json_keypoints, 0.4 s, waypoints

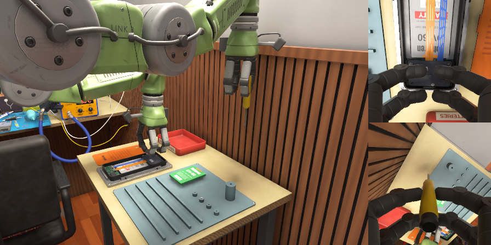R 624 -85 1061, 0 0 -100, -89 -46 0, 11, tips 18 -14 130, 18 13 130, -18 6 129, -18 -6 129. L 519 145 860, -7 0 -100, 14 99 0, 6, tips 18 11 131, 18 -11 131, -18 -11 130, -18 11 131. Base. Camera 116 -478 1218, 61 72 -34, 76 -65 0
{"right": {"points": [625.0, -85.6, 1181.1, 638.2, -78.2, 1061.1, 610.6, -92.5, 1061.2], "thumb": [18.4, -14.1, 130.4], "index": [18.4, 13.0, 130.0], "middle": [-18.4, 5.8, 129.4], "ring": [-18.4, -5.9, 129.5]}, "left": {"points": [527.1, 144.7, 980.1, 520.8, 158.2, 860.4, 517.2, 132.2, 860.5], "thumb": [18.2, 11.1, 130.9], "index": [18.4, -11.1, 130.7], "middle": [-18.4, -10.6, 130.3], "ring": [-18.4, 11.2, 130.5]}, "base": [0.0, 0.0, 0.000]}

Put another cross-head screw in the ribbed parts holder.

{"right": {"points": [625.0, -85.9, 1181.2, 633.3, -81.1, 1061.2, 615.5, -90.2, 1061.3], "thumb": [18.4, -5.9, 126.1], "index": [18.4, -0.9, 122.2], "middle": [-18.4, -5.2, 122.7], "ring": [-18.4, 5.2, 122.7]}, "left": {"points": [528.0, 149.5, 973.5, 521.8, 163.8, 853.8, 518.2, 137.6, 853.8], "thumb": [18.2, 11.1, 131.0], "index": [18.4, -11.3, 130.9], "middle": [-18.4, -10.7, 130.3], "ring": [-18.4, 11.3, 130.5]}, "base": [0.1, 0.0, 0.000]}
